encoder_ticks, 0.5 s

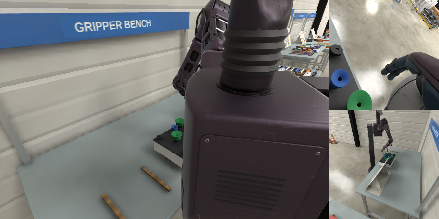R joints 2 123 -64 120 -75 62 0, 95 -477 217, 0 0 -100, -100 2 0, 71, tips 12 -2 104, 20 81 106, 5 81 105, -8 34 55, -18 33 50. Torso joints 792. Base. Camera 101 228 635, 20 -86 -47, -98 -22 -3
2071,3449,1323,3416,1189,2748,2053,71,12,-2,104,20,81,106,5,81,105,-8,34,55,-18,33,50,792,0,0,2048

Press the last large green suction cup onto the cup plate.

2128,3592,1175,3506,1159,2673,1946,81,12,-10,103,20,89,105,5,89,105,-8,34,55,-17,33,49,792,0,0,2048
